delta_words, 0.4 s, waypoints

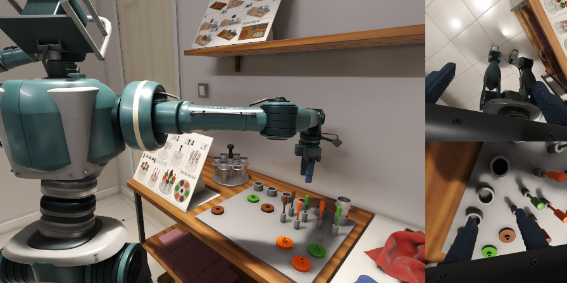R 330 359 787, -1 100 0, -10 -1 -99, 54. L -529 121 908, 0 100 0, 100 0 -8, 110. Base. Camera 511, 0 28 96, 100 1 0

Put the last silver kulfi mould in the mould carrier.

R right 103 down 14 near 76 cw 7 L right 0
